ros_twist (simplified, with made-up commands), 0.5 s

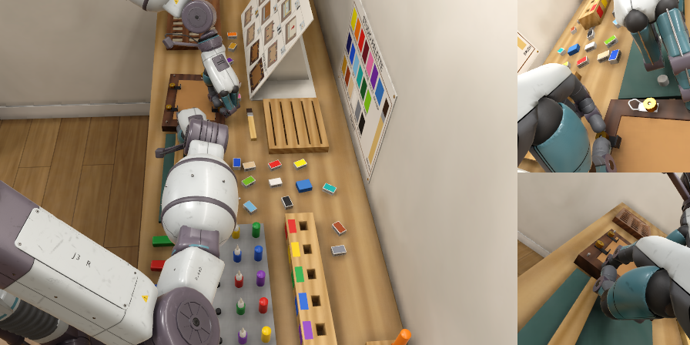R 464 167 11, 2 23 -97, 15 96 23, 0, tips 44 96 117, 40 136 149, 7 50 80. L 574 259 23, 1 -2 -100, -31 95 -2, 0, tips 24 -43 132, 27 -73 135, 9 -54 90. Base. Camera 285 -734 988, 25 60 -76, 94 -34 4

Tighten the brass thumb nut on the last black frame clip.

right_twist: {linear: {x: 0.000, y: 0.000, z: 0.000}, angular: {x: 0.00, y: 0.00, z: 0.00}}
right_gripper: {position: 0.000}
right_thumb: {thumb_x: 0.000, thumb_y: 0.000, thumb_z: 0.000}
right_index: {index_x: 0.000, index_y: 0.000, index_z: 0.000}
right_middle: {middle_x: 0.000, middle_y: 0.000, middle_z: 0.000}
left_twist: {linear: {x: 0.000, y: -0.003, z: -0.001}, angular: {x: 0.00, y: 0.01, z: -0.67}}
left_gripper: {position: 0.000}
left_thumb: {thumb_x: 0.001, thumb_y: -0.004, thumb_z: -0.002}
left_index: {index_x: 0.000, index_y: 0.007, index_z: -0.002}
left_middle: {middle_x: 0.000, middle_y: -0.001, middle_z: -0.012}
cmd_vel: {linear: {x: 0.000, y: 0.000}, angular: {z: 0.000}}
